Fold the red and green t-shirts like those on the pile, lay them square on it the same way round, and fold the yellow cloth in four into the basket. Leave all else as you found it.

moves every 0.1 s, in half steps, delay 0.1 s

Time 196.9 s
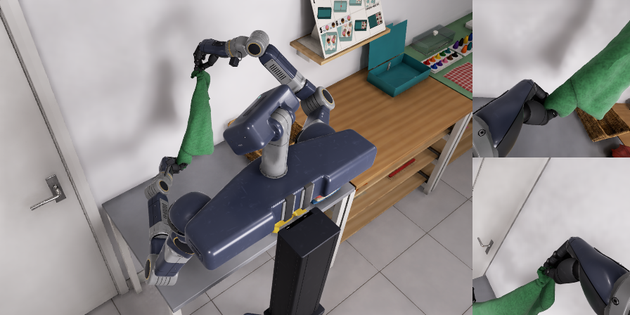C546 R467721577450586511420450532000t514539625i522549625m502547626r488547622l472549609e570743551 L445817551566550556563503422000t514459625i522449626m504450626r487453622l473452609e440801425

R510512498492500500500 L459480466502502502500
R512514500492500500500 L461480464502504504500
R512516500490500500500 L461478464500504504500e483494483
R512518498488500500500 L459476466500502504500
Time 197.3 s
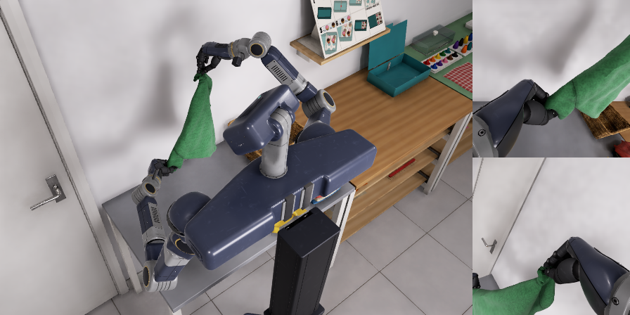C546 R470725577450587505420452535000t514539625i522549625m502547626r488547622l472549609e572745550 L436813544566551554561505421000t514459625i522449626m504450626r487453622l473452609e439801420

R514518499488502500500 L461476468500502504500
R514520499488502502500 L461474468502504504500
R514522499486500501500 L463472467
R514522499486500499500 L463472467500504502500
